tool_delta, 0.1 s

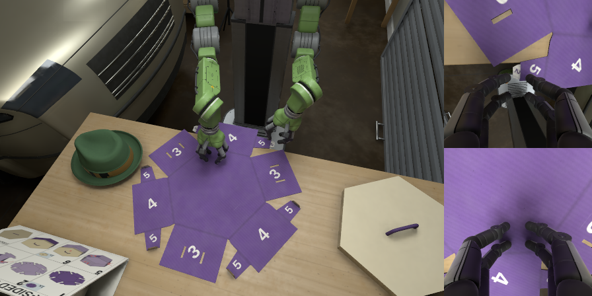R -86 848 525, -3 99 -10, -96 0 29, 24, tips 18 -20 147, 18 20 147, -18 20 146, -18 -20 146. L 155 830 597, -25 97 7, -93 -26 27, 24, tips 18 20 146, 18 -20 147, -18 -20 147, -18 20 147. Base. Camera 868, -5 83 55, 100 6 0

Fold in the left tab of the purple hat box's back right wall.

R498501505500500500499t500499500i500501500m500500501r500499500 L502496528491500500501t500500500i500500500m500500500r500500500 B500500500
